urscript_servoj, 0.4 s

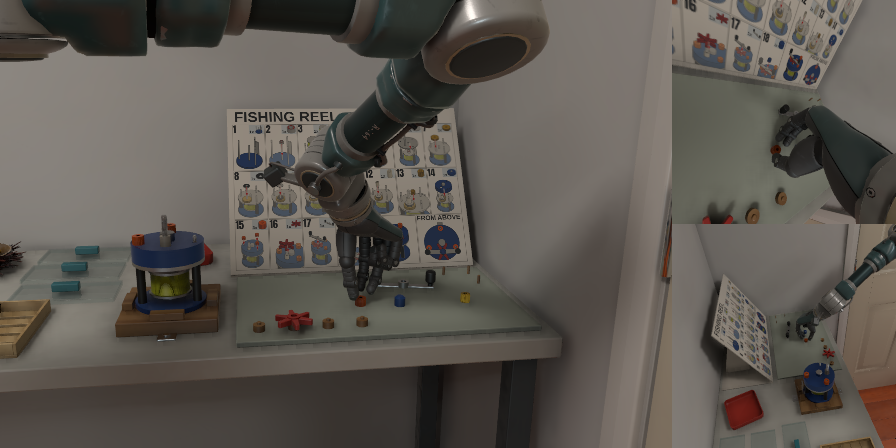R joints 90 80 -121 99 -140 49 -92, 489 -481 37, 0 0 -100, 76 -65 0, 18, tips 16 30 125, 24 63 126, 6 63 126, -10 42 58, -22 41 53. Torso joints 771. Base. Camera -369 -321 361, 96 -14 -26, -14 -99 1
servoj([1.5711, 1.3984, -2.1191, 1.7282, -2.4478, 0.8481, -1.6038])
rq_move(207)
set_thumb([0.016, 0.030, 0.125])
set_index([0.024, 0.063, 0.126])
set_middle([0.006, 0.063, 0.126])
set_ring([-0.010, 0.042, 0.058])
set_little([-0.022, 0.041, 0.053])
set_torso([0.771])
set_base([0.000, 0.000, 0.0000])

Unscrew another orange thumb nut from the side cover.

servoj([1.5984, 1.4234, -2.0975, 1.7534, -2.4162, 0.8821, -1.6521])
rq_move(211)
set_ring([-0.010, 0.039, 0.064])
set_little([-0.022, 0.040, 0.058])
set_base([0.000, 0.000, 0.0003])
